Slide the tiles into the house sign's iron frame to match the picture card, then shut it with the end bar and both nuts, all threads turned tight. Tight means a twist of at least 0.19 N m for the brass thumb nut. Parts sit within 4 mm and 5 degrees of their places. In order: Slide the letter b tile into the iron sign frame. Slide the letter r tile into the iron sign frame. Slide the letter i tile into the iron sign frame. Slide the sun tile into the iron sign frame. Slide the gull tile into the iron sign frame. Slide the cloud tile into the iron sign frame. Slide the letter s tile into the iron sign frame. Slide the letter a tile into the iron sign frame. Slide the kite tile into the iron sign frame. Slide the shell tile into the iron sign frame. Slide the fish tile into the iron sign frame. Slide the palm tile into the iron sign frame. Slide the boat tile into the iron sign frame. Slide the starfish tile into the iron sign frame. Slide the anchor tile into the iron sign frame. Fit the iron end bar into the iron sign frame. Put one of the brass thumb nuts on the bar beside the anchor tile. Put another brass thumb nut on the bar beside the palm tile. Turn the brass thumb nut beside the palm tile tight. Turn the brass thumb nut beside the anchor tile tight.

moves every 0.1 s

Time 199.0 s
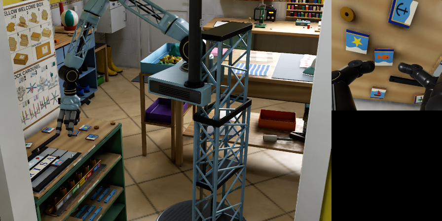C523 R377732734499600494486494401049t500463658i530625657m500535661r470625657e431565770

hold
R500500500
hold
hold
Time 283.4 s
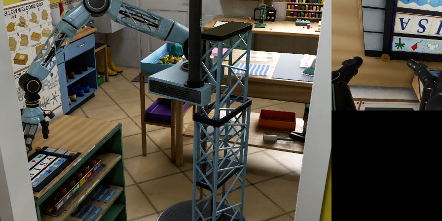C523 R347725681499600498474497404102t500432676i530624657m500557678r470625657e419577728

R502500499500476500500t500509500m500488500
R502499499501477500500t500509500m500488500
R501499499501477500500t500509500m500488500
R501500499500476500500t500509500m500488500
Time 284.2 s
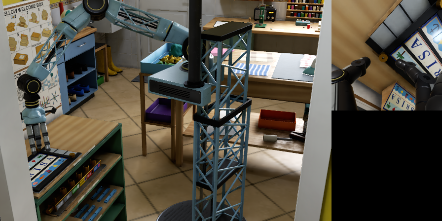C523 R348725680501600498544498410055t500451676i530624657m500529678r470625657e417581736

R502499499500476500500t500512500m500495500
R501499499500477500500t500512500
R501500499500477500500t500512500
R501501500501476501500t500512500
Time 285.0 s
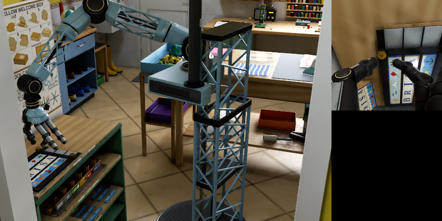C523 R349725680501600500592499460033t500469676i530625657m500525678r470625657e416585742

R501500500500476500500
R502500499500477500500t500502500
R502501499500477500500
R501500499500476501500
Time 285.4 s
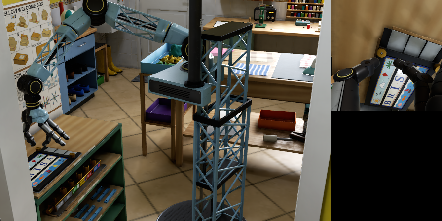C523 R349725679501600500600499495031t500471676i530624658m500526678r470624657e415588745

R501500500500476501500
R502500499500477500500
R502501499500477500500
R501501499500476500500
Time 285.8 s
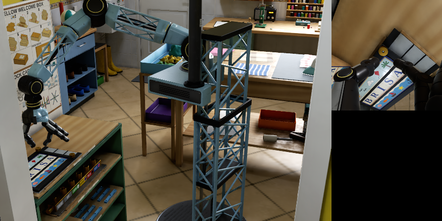C523 R350726679500600500595500530031t500471676i530624658m500526678r470624657e415590748

R501500499500476500500e498509508
R501500499500478500500
R501501499500480500500
R501501499500484501500
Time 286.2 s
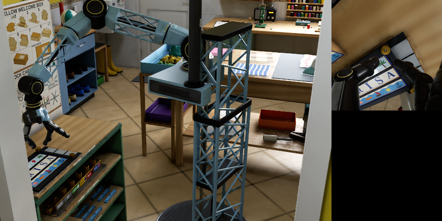C523 R350726678500600501581500559031t500471676i530624658m500526678r470624657e414593751

R501501499500490501500
R501500500500495500500
R501500501500497500500
hold
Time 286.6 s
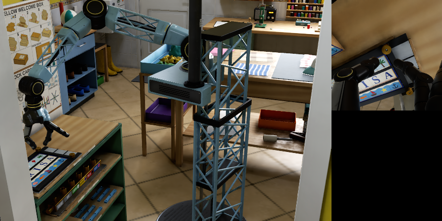C523 R350726678499600500576500565031t500471676i530624658m500526678r470624657e414593751

hold
R500500500
hold
R499501501
R494505507
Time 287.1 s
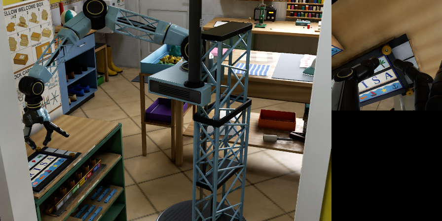C523 R350726678499600500576500565031t500471676i530624658m500526678r470624657e414593751

R489510511
R490512511
R495511506t500502500m500498500
R498508502t500505500m500495500
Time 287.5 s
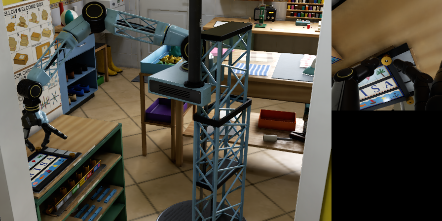C523 R346731682500600500576500565030t500472676i530624658m500525678r470624657e413598753

R500505500t500505500
R500503500t500505500m500495500
R501501500500503500500t500505500m500499500
R500500500500519500500t500502500e501492491
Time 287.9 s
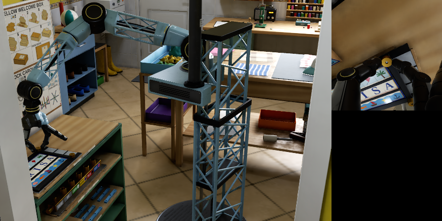C523 R346732682500600500579500561022t500476676i530624658m500522678r470624657e412599752

R500500500500535500500t500503499i500499500m500495498r500499500
R500500500500544500500t500505498i500496504m500492497r500495504e503483480
R501500500500545500500i500493506r500492506
R500499500500545500500t500505498i500493505m500493498r500494505
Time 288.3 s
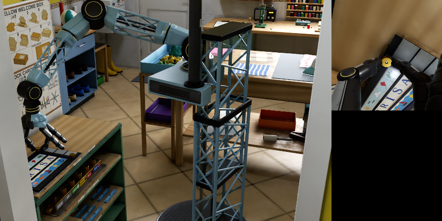C523 R346733682500600500600500502019t500477676i530619662m500520677r470614666e413593745

R500499500500546500500i500493505r500496503
R500499500500547500500i500494504
R500499499500547500500i500492505r500499501
R500499500500547500500i500492505
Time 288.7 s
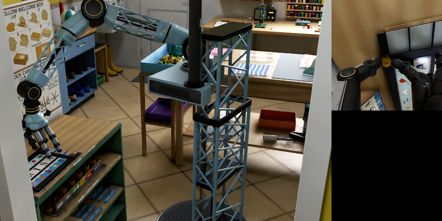C523 R346733682500600500578500438019t500477676i530610669m500520678r470610669e414588737

R500499500500547501500i500492505
R500499500500547501500i500494504
R500499499500548500500
R500499500500549500500
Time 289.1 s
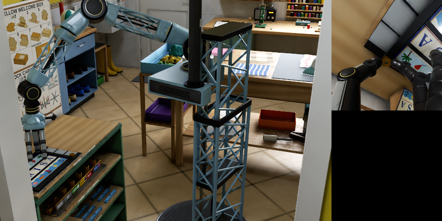C523 R346733682500600500518500402019t500477676i530603673m500519678r470611668e416584729

R500499500500550500500
R500499500500550500500
R500499500500551500500i500501499
R500499500500551500500
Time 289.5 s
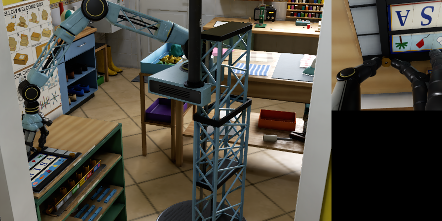C523 R346733682500600500446500416019t500477676i530602673m500519677r470611668e418581719

R500499500500551500500
R500499499500551500500i500498500
R500499499500551501500
R500499499500552501500
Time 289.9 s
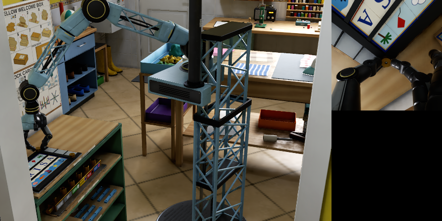C523 R346733682500600500403500476019t500477676i530601673m500519677r470611668e420579710

R500499499500553500500
R500499500500553500500
R500499500500553500500
R500499499500553501500
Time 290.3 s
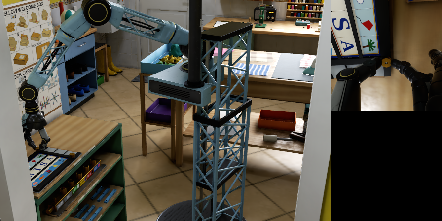C523 R346733682500600500415500552019t500477676i530600673m500519678r470611668e423579699

R500499499500553501500
R501499499500553500500
R501500500500552500500
R501500500500551500500
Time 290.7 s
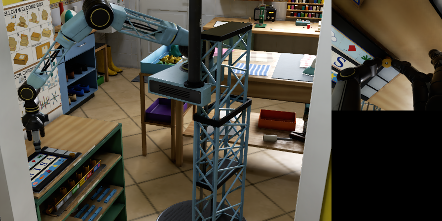C523 R346733682500600500477500597019t500477675i530600673m500520678r470611668e426580689

R501500500500551500500
R501500500500550500500
R501499500500549500500
R501499499500549500500
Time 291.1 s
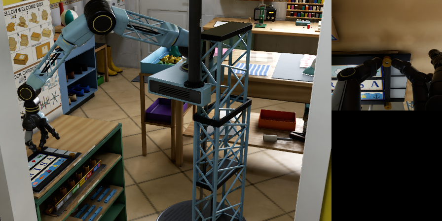C523 R346733682500600500549500587019t500478675i530600673m500521678r470611668e430583680

R501500499500548500500
R501500499501547500500
R501500499501547500500t500502500m500496499
R501500499500547500500t500501500m500499500e509512478
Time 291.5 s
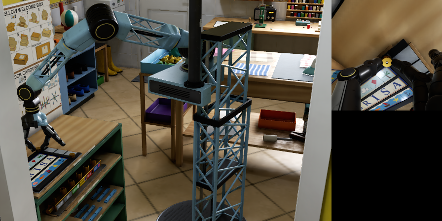C523 R346733682500600500594500535020t500478675i530600673m500521678r470611668e433587672

R501500499500545500500t500499500m500501500
R500500499500529500500t500499500
R500501500500511500500t500499500m500501500
Rt500499500m500502500
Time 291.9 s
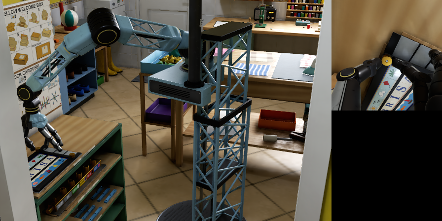C523 R346733682500600500600500500022t500476676i530600673m500522678r470611668e435590666

Rt500496500m500504500
Rt500495500
hold
R500499501500499500500t500498500i500511494r500506495
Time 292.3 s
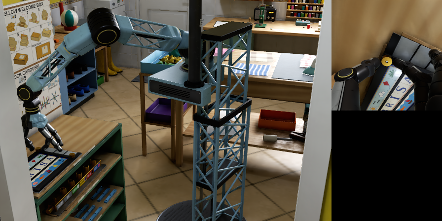C523 R346733682500600500600500501030t500472676i530601673m500526678r470611668e435591666

R501499501500486500500i500514492r500508494
R501500502500468500500i500515491r500509493
R500500502500457500500i500513491r500509493
R500500501500454500500i500511492r500506495
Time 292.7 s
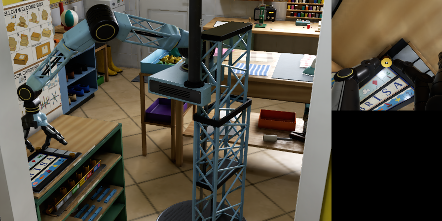C523 R346733682500600500589500546031t500472676i530618662m500526678r470621660e433588671

R500499501500453500500i500508494
R501499501500451500500r500503497
R500499501500451500500
R500499500500451500500i500501499
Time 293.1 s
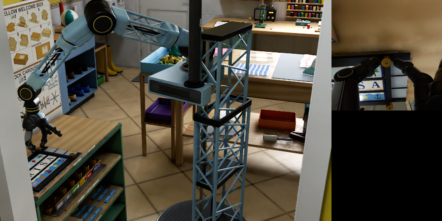C523 R346733683500600500536500593031t500472676i530623659m500526678r470624657e430583679

R500500500500450500500i500502498
R500500500500450500500
R500499501500450500500
R500499501500449500500i500503497
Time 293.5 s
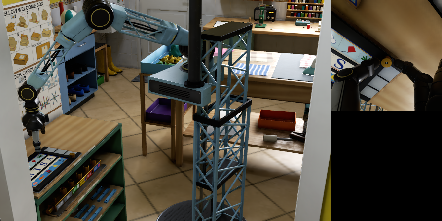C523 R346733683499600501462499593031t500472676i530622659m500526678r470625657e427580689

R500500501500448500500
R500500501500448499500
R500499500500448499500
R500499500500449500500
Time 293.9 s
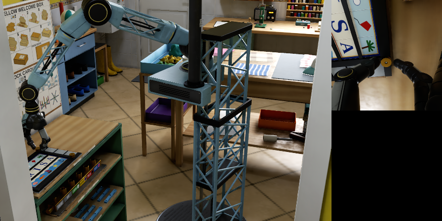C523 R346733682500600501408499539031t500472676i530622659m500526678r470625657e424579699

R500500500500449500500e494499521
R500500500500448499500
R500500500500448499500
R500500500500449500500
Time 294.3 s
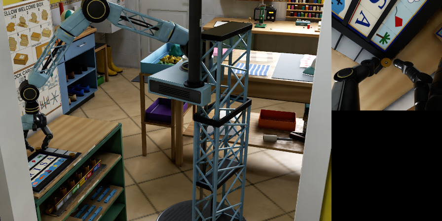C523 R346733682500600501407500464031t500472676i530622659m500526678r470625657e421579708

R501499500500449500500
R501499499500448499500
R500500500500448499500
R500501501500449500500
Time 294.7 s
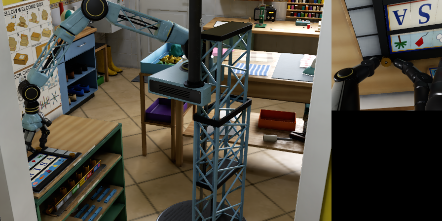C523 R346733682500600501458501409031t500472676i530622659m500526678r470625657e418581719

R501500501500450500500
R501500500500451500500
R500500500500451500500
R501500500500451499500
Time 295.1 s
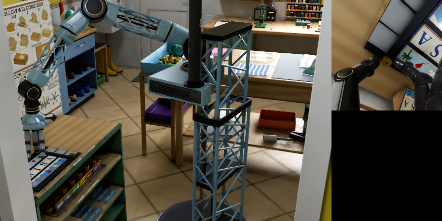C523 R346733682499600501530501405031t500472676i530622659m500526678r470625657e416583728

R501500500500452499500
R500500500500453500500
R500500500500453500500
R501500500500452500500i500502498m500499500
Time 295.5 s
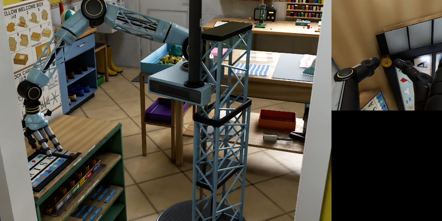C523 R346733682500600501585501448031t500472676i530622659m500526678r470625657e415587737

R501500501500453500500t500504500m500496500
R501500500500454500500t500505500m500495500
R501500501500455499500i500503497m500495500
R500500500500455499500t500505500m500494500
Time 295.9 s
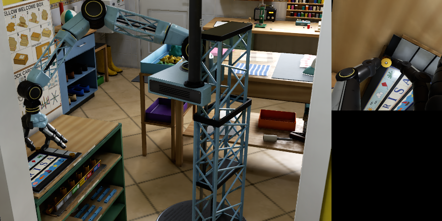C523 R346733682500600501599500514023t500475676i530621660m500521678r470625657e413592744

R501500500500455500500t500499500m500494500e497521527
R501501500499477500500t500502499m500497499
R500501501499513500500t500504498i500501499m500494497r500496504e500498497
R500499499500538500500t500507498i500497503r500493506
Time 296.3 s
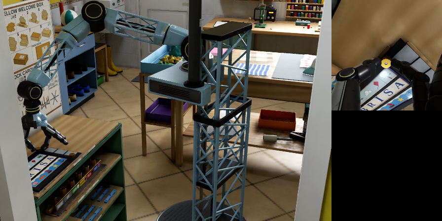C523 R347733682500600500597500526020t500476676i530620661m500519678r470624658e413596750

R500499498500545500500i500494505m500494497r500493506
R500499500500546501500i500494505r500492506
R500499501500546501500i500494504m500493498r500492506
R500499500500546500500i500496503r500492506
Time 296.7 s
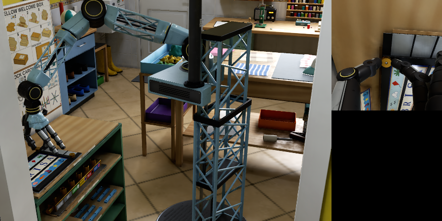C523 R346733682499600500591501459020t500477676i530613667m500519678r470614666e414590742

R500499500500546500500i500497502r500492505
R500499500500547500500i500495503r500493505
R500499500500547500500i500497502r500495503
R500499500500548500500i500497502r500495503
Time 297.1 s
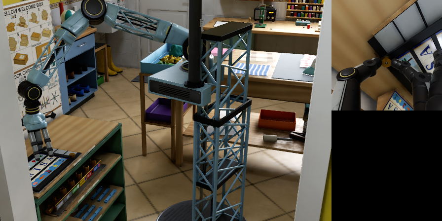C523 R346733682500600500544500410019t500477676i530609669m500519678r470606671e415586734

R500499500500549500500i500496502r500498501
R500499500500549500500i500497502r500498501
R499499501500549500500r500498501
R500499501500550500500i500497501
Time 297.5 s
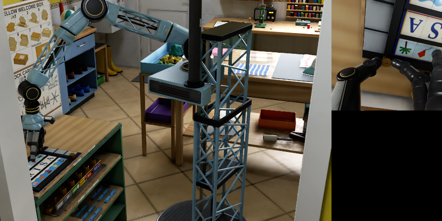C523 R346733682500600500472500404019t500477676i530606671m500520678r470603672e417582725

R500499500500551500500i500499501r500498501
R500499501500551500500
R500499501500552500500i500498501r500498501
R500499501500552500500i500501499
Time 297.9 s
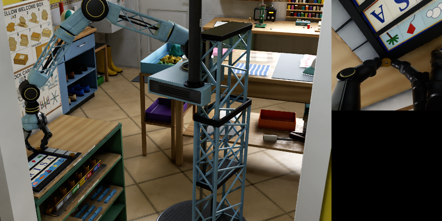C523 R346733682500600500413500450019t500477676i530604673m500519678r470602673e419580715

R500499500500552501500
R500499501500552501500i500500499r500499500
R500499501500552500500
R500499501500552500500i500497502r500499500
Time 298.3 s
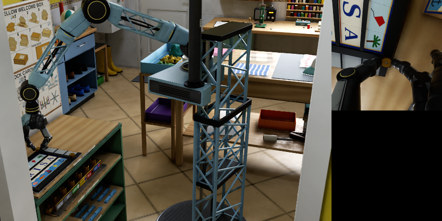C523 R346733683500600500403500525019t500477676i530603672m500519678r470600674e422579705

R500499500500552500500i500496502
R501499500500551500500
R501499500500551500500
R501499500500552500500
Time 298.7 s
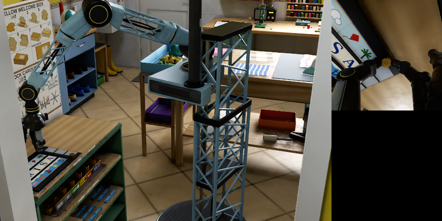C523 R346733683500600500448500585019t500476676i530600674m500519678r470600674e425579695

R501499500500552500500
R500499500500551500500
R500499500501550500500
R501499500501550500500
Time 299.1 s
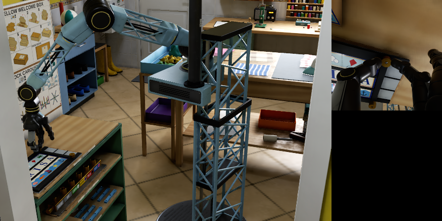C523 R346733683500600500521500598020t500477676i530600674m500520678r470600674e428582685

R501499499500550501500
R500499500500549501500
R500499500500548500500
R500499500500548500500t500504499m500493498
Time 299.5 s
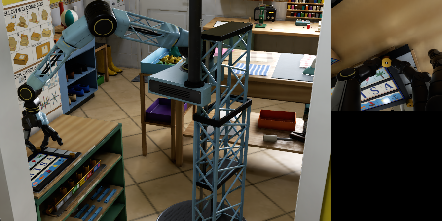C523 R346733682500600500581500559019t500477676i530600674m500520678r470600674e431585676

R500499500500547500500t500502499m500497499
R500499499500547500500t500499500m500500499
R500499499500539500500m500501500
R501499500500520500500t500498500
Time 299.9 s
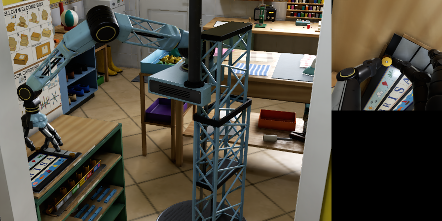C523 R346733682500600500600500502023t500476676i530600674m500522679r470600674e434589669

Rm500501500
R500500501500500500500t500497500m500502500
Rt500495500m500504500
Rt500496500
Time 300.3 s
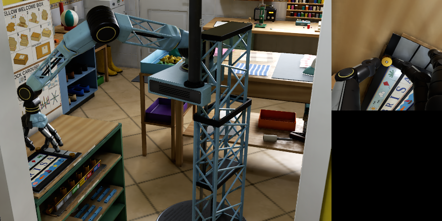C523 R346733682500600500600500501028t500473676i530600674m500524679r470600674e434589669

Rt500498500i500511494r500511494
R501500501501488500500i500518489r500518489
R501500501501469500500i500519488r500519488
R500500501500456500500i500515489r500514490
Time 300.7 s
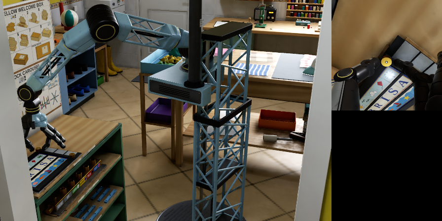C523 R347733682500600501596500530031t500471676i530618663m500526679r470617663e433588670

R500499501500452500500i500509493r500509493
R500500501500452500500m500500499r500505495
R500499500500451500500i500503497r500503497
R500499501500451500500r500501499
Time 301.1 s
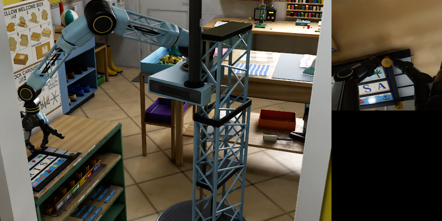C523 R346733682499600500552500586031t500471676i530623658m500526678r470621660e430583679

R500499501500451499500r500505496
R500500500500451499500r500505496
R499500500500450500500r500503497
R500500501500449500500
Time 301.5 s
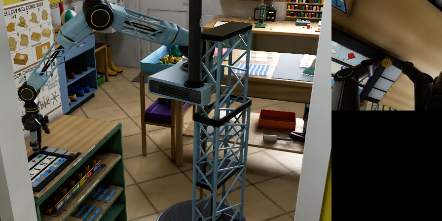C523 R346733682500600501480499598031t500471676i530624657m500526678r470624658e427581688

R501499501500449500500
R500499500500449500500r500503497
R500500500500448499500
R500500500500447499500
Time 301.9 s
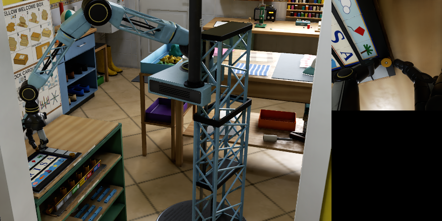C523 R346733683500600501417499556031t500471676i530625657m500526678r470622659e424579698

R500500501500447499500
R500499500499447500500
R500499500499447500500
R500499501500447500500
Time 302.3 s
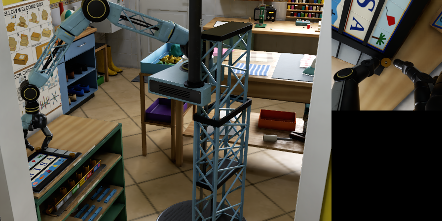C523 R346733682499600500402499480031t500471676i530625657m500526678r470623659e421579709

R501500500500448499500
R501500500500449499500
R500500500500450500500
R500500500500450500500
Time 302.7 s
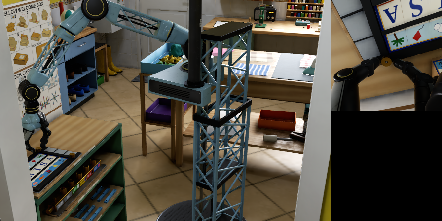C523 R346733682499600500443500418031t500471676i530625657m500526678r470623659e418581719

R501500500500450500500
R501500500500450500500
R501500500500451500500
R501500500500452500500
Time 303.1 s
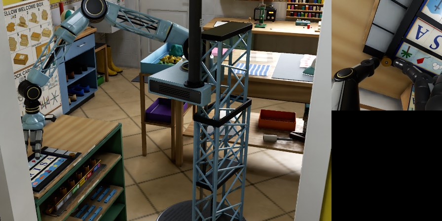C523 R346733682499600500513500401031t500471676i530625657m500526678r470623659e416583729

R500501500500452499500
R500500500500452500500
R500500501500453500500
R501500500500453500500
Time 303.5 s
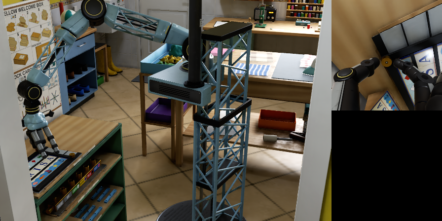C523 R346733682500600500575500433031t500471676i530625657m500526678r470623659e415588737

R501500501500453500500
R501500500500453500500t500501500r500502498
R501500500500454500500t500504500m500497500
R500500500500455500500t500505500m500496500
